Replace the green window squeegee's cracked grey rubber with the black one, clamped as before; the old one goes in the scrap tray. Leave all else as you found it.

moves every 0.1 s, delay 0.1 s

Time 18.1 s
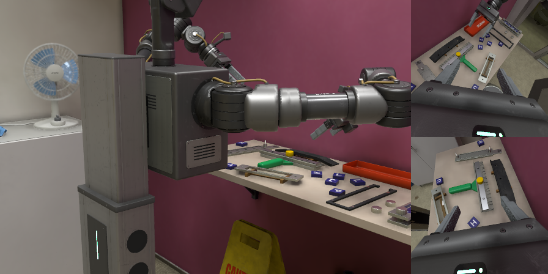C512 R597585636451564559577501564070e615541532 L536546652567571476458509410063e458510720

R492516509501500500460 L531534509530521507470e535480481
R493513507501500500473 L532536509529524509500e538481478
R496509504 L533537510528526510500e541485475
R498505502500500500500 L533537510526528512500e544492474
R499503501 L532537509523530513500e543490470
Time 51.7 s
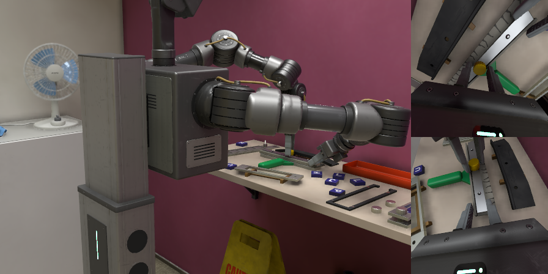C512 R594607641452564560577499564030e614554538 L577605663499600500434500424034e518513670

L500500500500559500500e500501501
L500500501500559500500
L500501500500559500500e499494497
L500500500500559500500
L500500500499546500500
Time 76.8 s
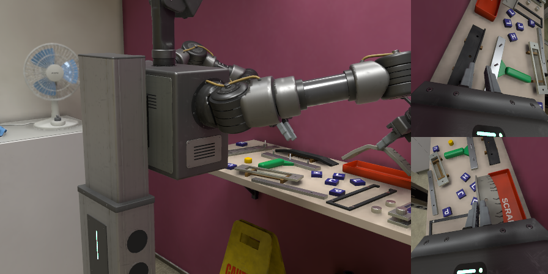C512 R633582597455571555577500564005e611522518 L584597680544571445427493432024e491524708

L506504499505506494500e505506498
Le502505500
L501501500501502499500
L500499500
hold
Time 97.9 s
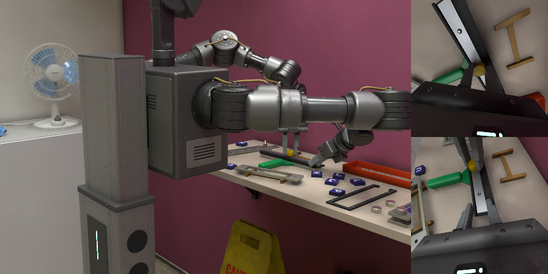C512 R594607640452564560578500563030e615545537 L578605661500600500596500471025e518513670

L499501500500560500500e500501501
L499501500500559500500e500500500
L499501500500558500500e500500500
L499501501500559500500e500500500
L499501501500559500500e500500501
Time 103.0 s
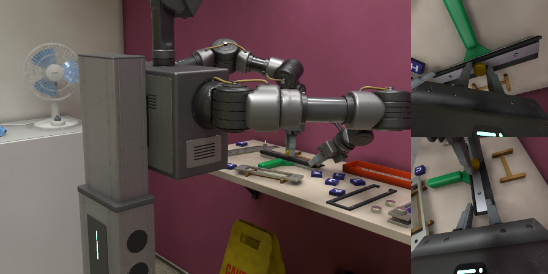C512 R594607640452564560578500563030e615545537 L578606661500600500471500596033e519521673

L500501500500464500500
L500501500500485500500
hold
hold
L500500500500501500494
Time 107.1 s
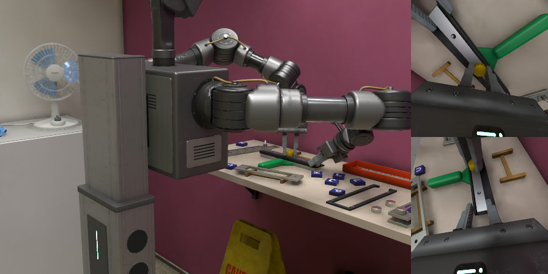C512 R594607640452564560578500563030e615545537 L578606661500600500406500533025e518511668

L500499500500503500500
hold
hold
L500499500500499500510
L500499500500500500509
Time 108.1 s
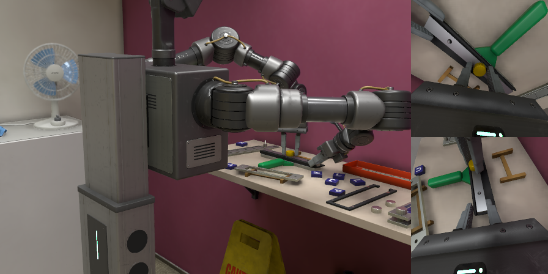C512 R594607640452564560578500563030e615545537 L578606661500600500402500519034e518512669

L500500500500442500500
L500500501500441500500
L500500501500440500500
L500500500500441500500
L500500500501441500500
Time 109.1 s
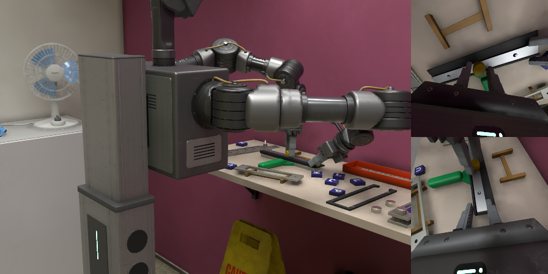C512 R594607640452564560578500563030e615545537 L578606661500600500540500409034e519520673

L500500500500441500500e500500500
L500501500500441500500e500500500
L500500500500441500500e499498500
L500500500500441500500
L500500500500441500500e500502501
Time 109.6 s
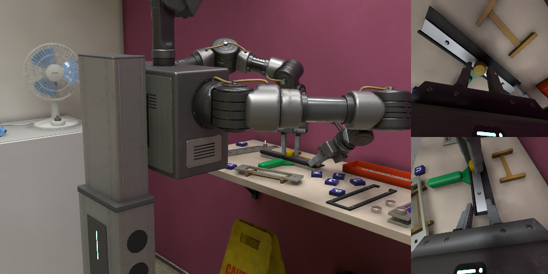C512 R594607640452564560578500563030e615545537 L578606661500600500598500478034e519520673

L500500500500441500500e500500500
L500499500500441500500e499497500
L500500500500441500500e499500501
L500500501500441500500e499499501
L500500500500440500500e500500500
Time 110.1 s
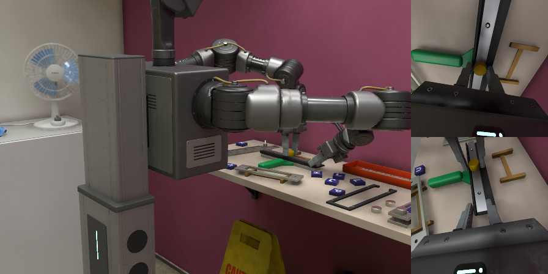C512 R594607640452564560578500563030e615545537 L578606661500600500560500580034e519520673

L500500500500441500500e500500500
L500500500500441500500e500501500
L500500500500441500500e500500500
L500500500500441500500
L500500500500441500500e501507502
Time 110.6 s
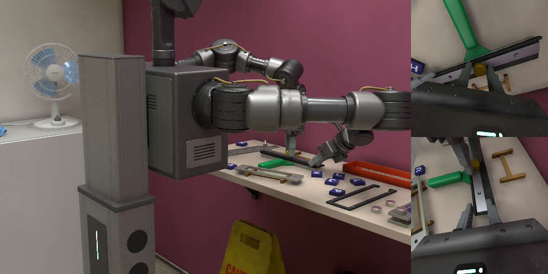C512 R594607640452564560578500563030e615545537 L578606661500600500471500596034e519521673

L500501501500453500500
L500500501500476500500
L500500500500493500500
hold
hold
L500500500500500500494
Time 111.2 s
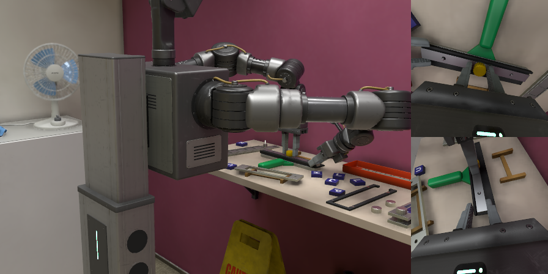C512 R594607640452564560578500563030e615545537 L578606661500600500434500575034e519523674

hold
hold
L500500500500500500494
hold
L500500500500500500494
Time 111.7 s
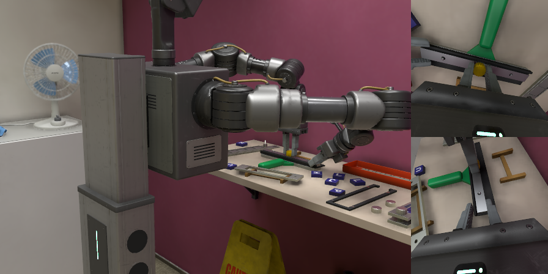C512 R594607640452564560578500563030e615545537 L578606661500600500434500575026e519523674

L500500500500513500500
L500500500500535500500e498490498
L500500500500552500500
L500500500500558500500
L500500500500558500500
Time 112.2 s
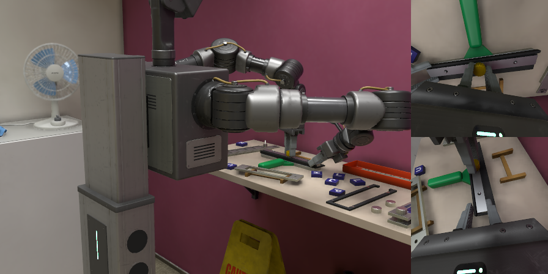C512 R594607640452564560578500563030e615545537 L578606661500600500500500600025e519519673

L500500500500559500500e499484493
L500500500500559500500
L500500500500559500500e500492495
L500500500500559501500e500499497
L500500500500560501500e501500497
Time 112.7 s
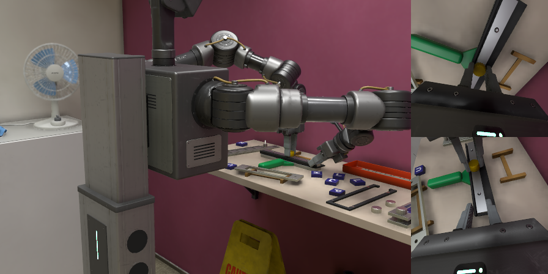C512 R594607640452564560578500563030e615545537 L578606661500600500586500551025e518514670

L500500500500560500500e501500499
L500500500500559500500e501500499
L500500500501560500500e501500498
L500500500501559500500e501501499
L499500500500559500500e501500499
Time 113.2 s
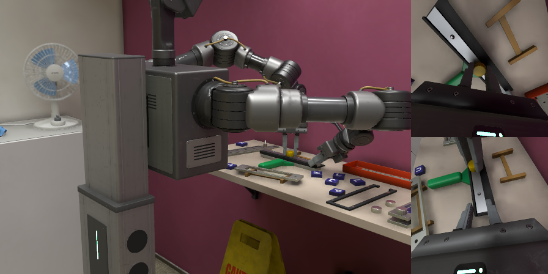C512 R594607640452564560578500563030e615545537 L578606661500600500592500460025e518514670

L500500501500559500500e501500499
L499500501501559500500e500498499
L499500501500560500500e500499500
L499500501500559500500e500499500
L500500501501559500500e501501499
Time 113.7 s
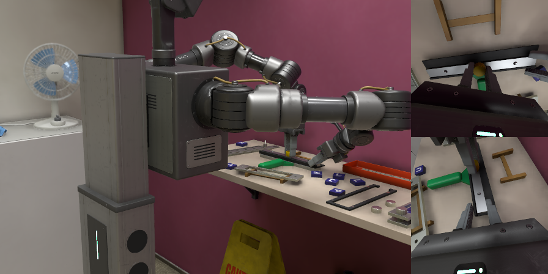C512 R594607640452564560578500563030e615545537 L578606661500600500512500401025e518514670

L500500501501559500500e501502500
L500500501501559500500e500501500
L500500501501559500500e500499499
L500500501501559500500e500499499
L500500501501559500500e500499499
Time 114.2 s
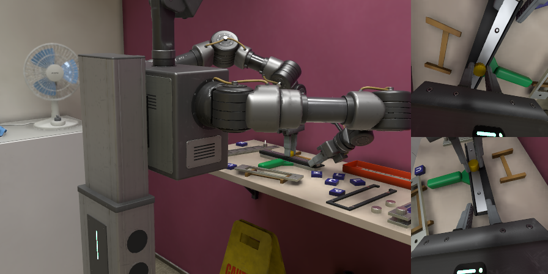C512 R594607640452564560578500563030e615545537 L578606661500600500420500439025e518514670

L500500501501559500500e500499499
L500500501501559500500
L500500501500559500500
L500500500500547500500
L500500500500525500500
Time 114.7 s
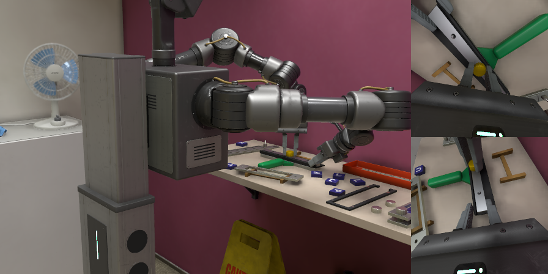C512 R594607640452564560578500563030e615545537 L578606661500600500407500537025e518511668

hold
hold
hold
L500500500500499500510
L500500500500500500508
hold
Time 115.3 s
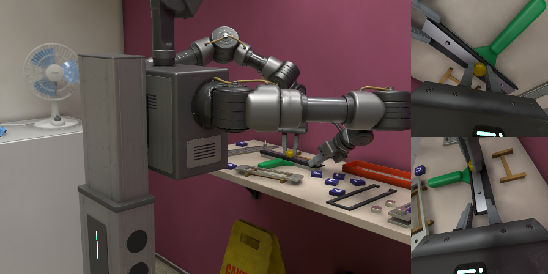C512 R594607640452564560578500563030e615545537 L578606661500600500408500539033e518510668

hold
L500500500500487500500
L501500500500465500500
L501500500500448500500
L500501500500441500500
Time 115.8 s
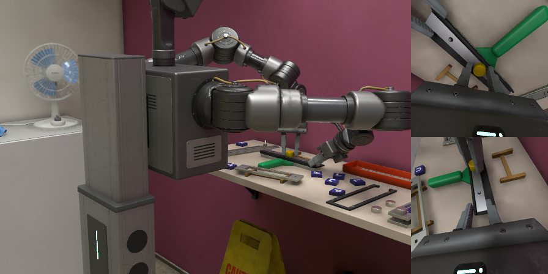C512 R594607640452564560578500563030e615545537 L578606661500600500400500509033e518513669

L500500500500441500500
L500500500501442500500
L500500500501441500500
L500500500500441500500
L499500500500441500500e499507505
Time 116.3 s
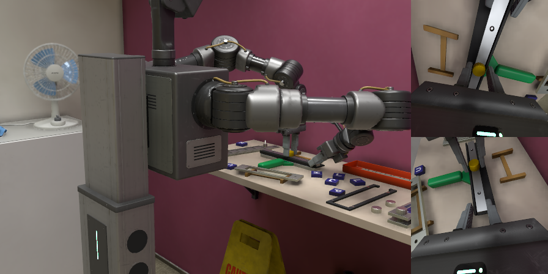C512 R594607640452564560578500563030e615545537 L578606661500600501442500419033e519520673

L500501500500441500500e499502502
L500500500500441500500e500498499
L500500500500441500500e500499500
L500500500500441500500e500500500
L500500500500441500500e500500500
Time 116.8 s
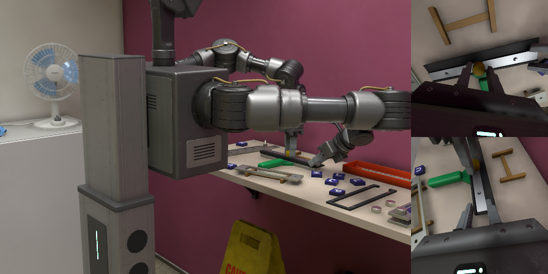C512 R594607640452564560578500563030e615545537 L578606661500600500541500409033e519520673

L500500501500441500500e500499500
L500500500501441500500e500499499
L500500500500441500500e500500500
L500500500500441500500e500501500
L500500501500440500500e499499501
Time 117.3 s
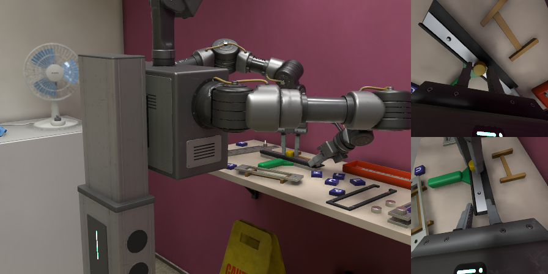C512 R594607640452564560578500563030e615545537 L578606661500600500600500498033e519520673

L500501500500440500500e500500500
L500500500500441500500e500501501
L500500500500441500500e500502501
L500500500500441500500e500498499
L500500500500441500500e499498500
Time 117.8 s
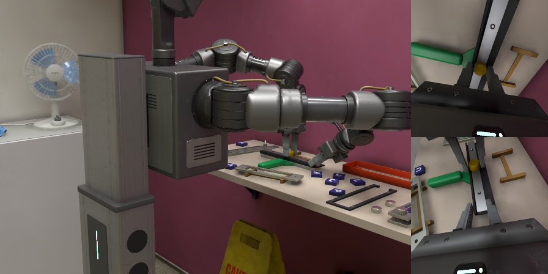C512 R594607640452564560578500563030e615545537 L578606661500600500551500586033e519520673

L500499500500441500500e500500500
L500500500500440500500e499500501
L500500501500441500500
L500500500500441500500
L500500500500454500500
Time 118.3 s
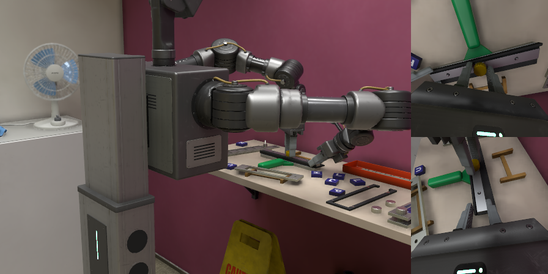C512 R594607640452564560578500563030e615545537 L578606661500600500452500588033e519522674

L500501500500475500500
hold
hold
hold
L500500500500501500466
hold
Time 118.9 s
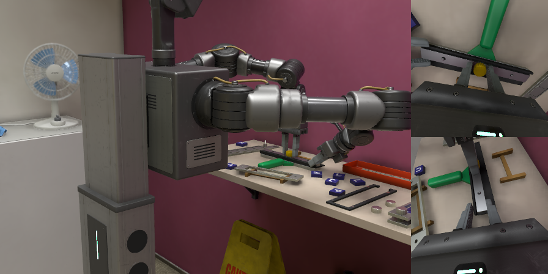C512 R594607640452564560578500563030e615545537 L578606661500600500434500575033e520524674

hold
hold
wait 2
L500500500500512500500
L500500500500534500500e498489498
L500500500500552500500
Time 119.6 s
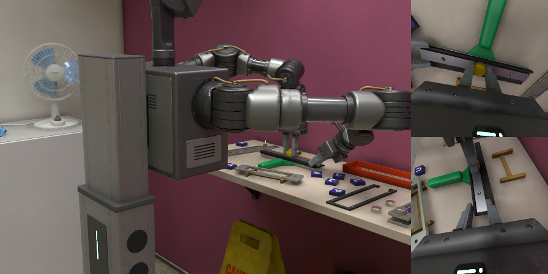C512 R594607640452564560578500563030e615545537 L578606661500600500444500583025e519522674

L500500500500558500500
L500500500500558500500
L500500500500559500500
L500500500500560500500e499484492
L500500500500559500500e499488494
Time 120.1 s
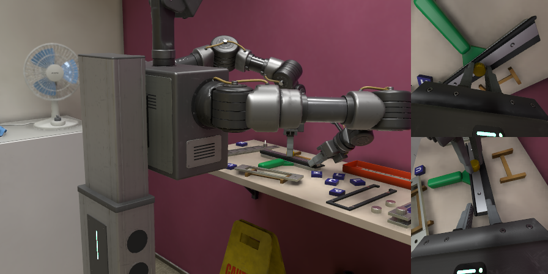C512 R594607640452564560578500563030e615545537 L578606661500600500541500591025e519516671

L500500500500559500500e500494496
L500500500500559501500e501500498
L500500500500559500500e501500499
L500500500500560500500e501499498
L500500500501559500500e501500498
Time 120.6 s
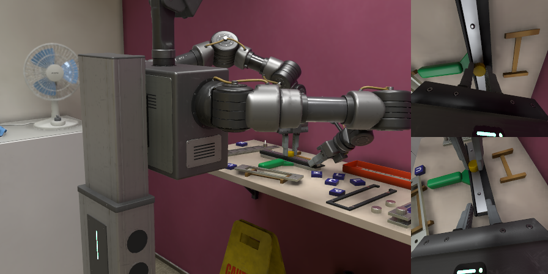C512 R594607640452564560578500563030e615545537 L578606661500600500600500501025e518514670

L500500500501559500500e501501499
L500500501500558500500e501501499
L500500501501558500500e501498497
L500500501501559500500e501499498
L500500501501559500500e501500499
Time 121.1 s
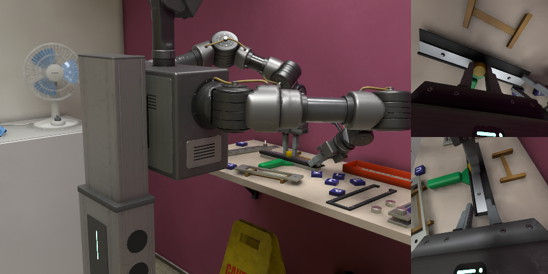C512 R594607640452564560578500563030e615545537 L578606661500600500560500420025e519514670

L500500501501560500500e500501500
L500500501501560500500e500501500
L500500501501559500500e500500500
L500500501501559500500e500498499
L500500501501559500500e500498498
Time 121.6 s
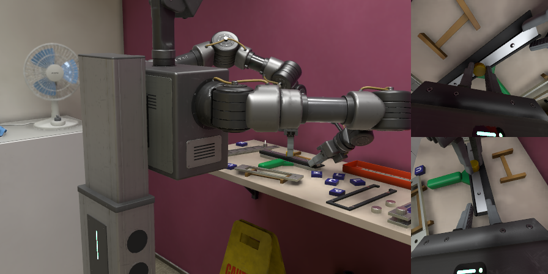C512 R594607640452564560578500563030e615545537 L578606661500600500461500408025e519514670

L500500501500559500500e499499500
L500500501500559500500e499500501
L500500501500559500500e499499501
L500500500500560500500e499497499
L500500500500559500500
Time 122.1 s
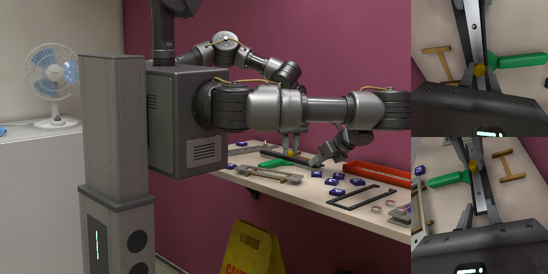C512 R594607640452564560578500563030e615545537 L578606661500600500401500486025e519514670

L500500500500547500500
L500500500500525500500
hold
hold
hold
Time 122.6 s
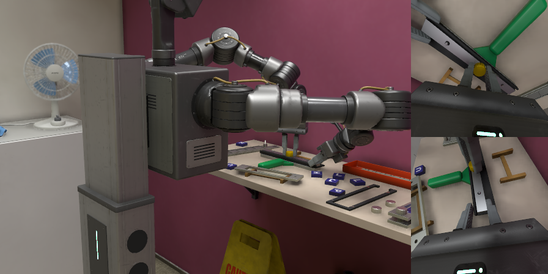C512 R594607640452564560578500563030e615545537 L578606661500600500408500539025e518511668

L500500500500500500510
L500500500500500500508
hold
hold
L500500500500488500500
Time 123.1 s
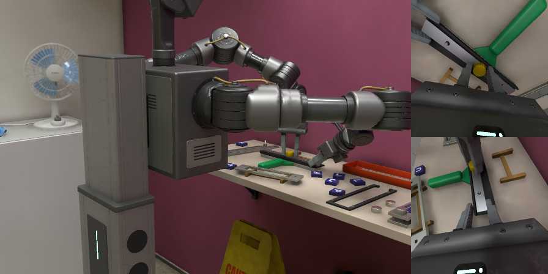C512 R594607640452564560578500563030e615545537 L578606661500600500408500538033e518511668

L500500500500467500500
L501500500500451499500
L501500501500445499500
L500500500500444500500
L500500500500444500500
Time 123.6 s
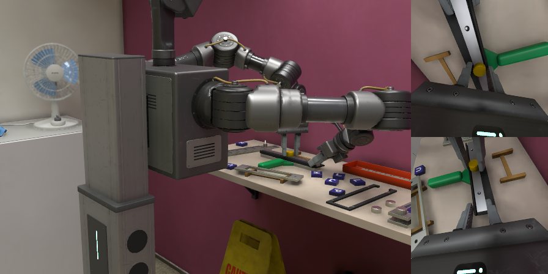C512 R594607640452564560578500563030e615545537 L578606661500600500407500463033e519516671

L500500500500445500500
L500500500500445500500
L500500500500444500500e501507502
L500501500500444500500e500501500
L500500500500444500500e500498499
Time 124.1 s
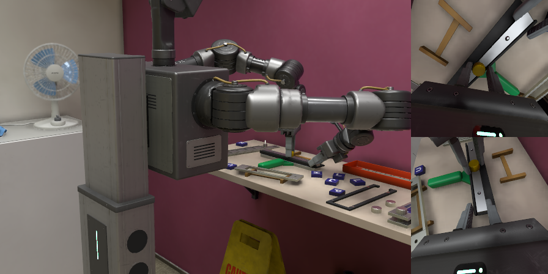C512 R594607640452564560578500563030e615545537 L578606661500600500479500402033e519521673

L500500500500444500500e500499499
L500500500500445500500e500500500
L500500500500444500500e500500500
L500500500500445500500e500500500
L500500501500444500500e500500500
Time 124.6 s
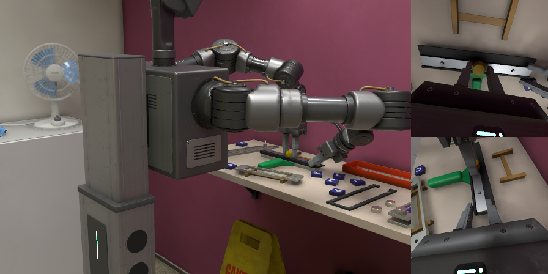C512 R594607640452564560578500563030e615545537 L578606661500600500570500428033e519520673

L500500501500456500500
L500500500500477500500
hold
L500500500
hold
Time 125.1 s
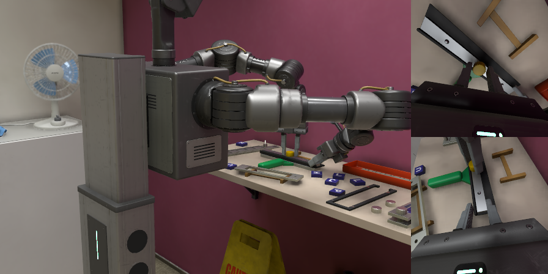C512 R594607640452564560578500563030e615545537 L578606661500600500592500461033e519521673

L500500500500500500466
hold
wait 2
L500500500
hold
L500500500500504500500
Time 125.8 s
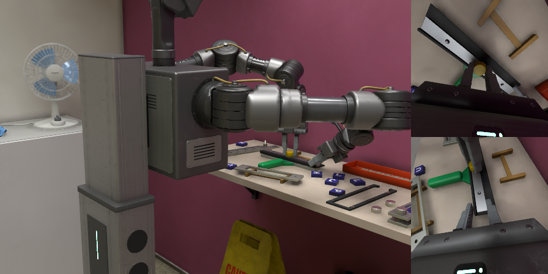C512 R594607640452564560578500563030e615545537 L578606661500600500592500461025e519521673

L500500500500520500500e499492497
L500500500500537500500
L500500500500546500500
L500500500500546500500
L500500500500530500500
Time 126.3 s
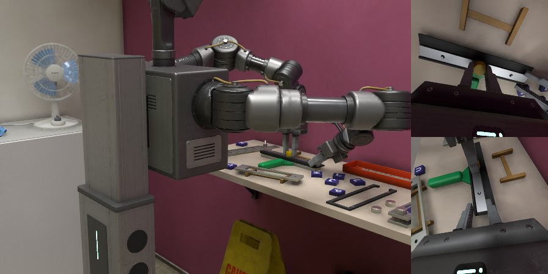C512 R594607640452564560578500563030e615545537 L578606661500600500550500413025e519517672

L500500500500513500500
hold
hold
L500500500500522500500
L500500500500545500500
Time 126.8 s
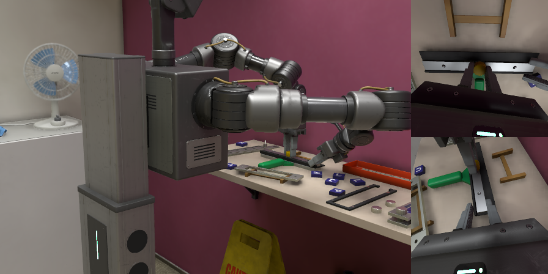C512 R594607640452564560578500563030e615545537 L578606661500600500536500407025e519515671

L500500500500557500500e501495496
L500500500500554500500e501498498
L500500500500536500500
L500500500
L500500500500503500500
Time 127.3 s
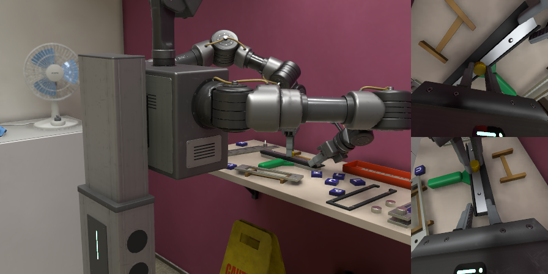C512 R594607640452564560578500563030e615545537 L578606661500600500467500406025e518513670

hold
hold
L500500500500523500500e501503501
L500500500501543500500e501504501
L500500500501535500500
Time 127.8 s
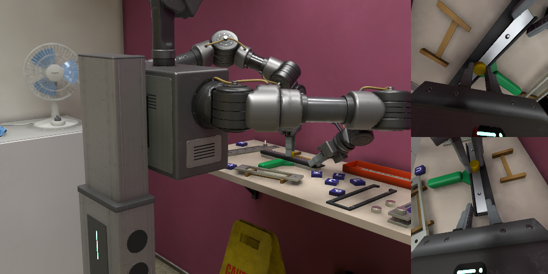C512 R594607640452564560578500563030e615545537 L578606661500600500442500419025e518514670

L500500500500516500500
hold
hold
L499500500500524500500e501499499
L499500500501543500500e500499500
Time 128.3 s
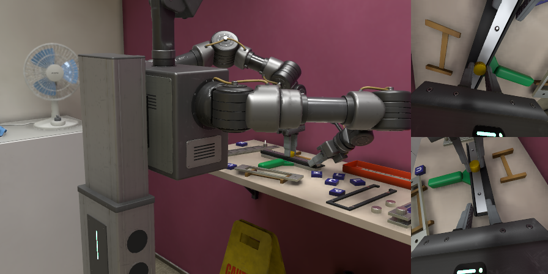C512 R594607640452564560578500563030e615545537 L578606661500600500425500434025e518514670

L499500499501537500500
L499500499
hold
hold
R501501500500501500512 L499500499500502500518
hold
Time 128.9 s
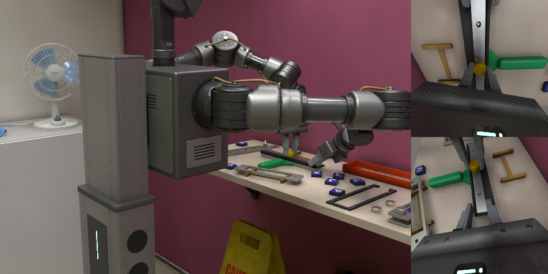C512 R594607640452564560578500563030e615545537 L578606662500600501408501460025e519514670

hold
hold
hold
hold
R499495500 L500495500
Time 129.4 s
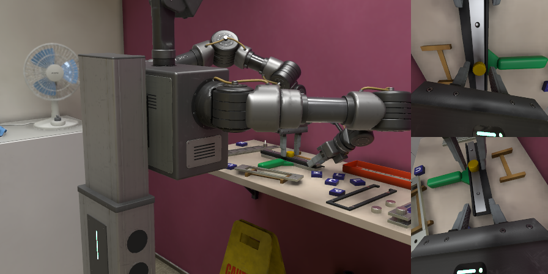C512 R594608640452564560578500562042e615545537 L578606661500600501408501461043e518514670

R500487500 L499485500
R500476495 L494474500
R501468486 L485465499
R502465478 L478462497
R502466473 L473462497
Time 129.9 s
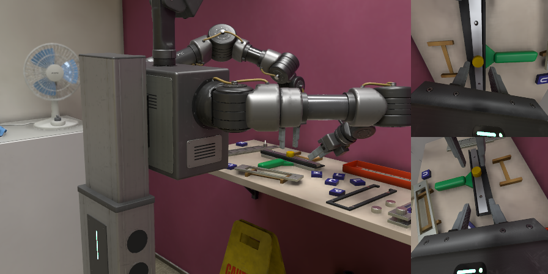C512 R595598636452564560578500562042e615539530 L574595661501600501408501461043e513503673

R502472475 L475468497
R502479481 L480476498
R501487489 L488486499
R500495495 L495494500
hold
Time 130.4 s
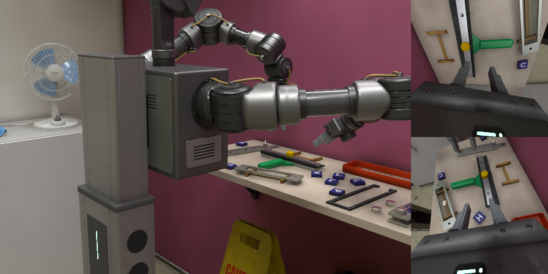C512 R595586626452564560578500562042e614535521 L564583660501600501408501461043e505494676

hold
hold
R500500500
hold
hold
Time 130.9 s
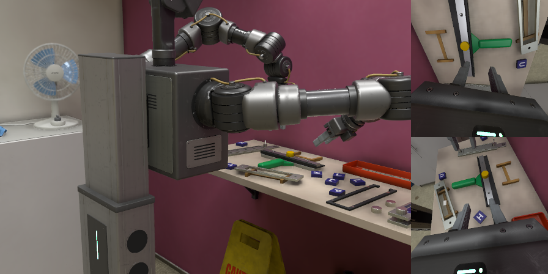C512 R595586626452564560578500562042e614535521 L564583660500600501408501461043e505494676

hold
hold
hold
hold
hold
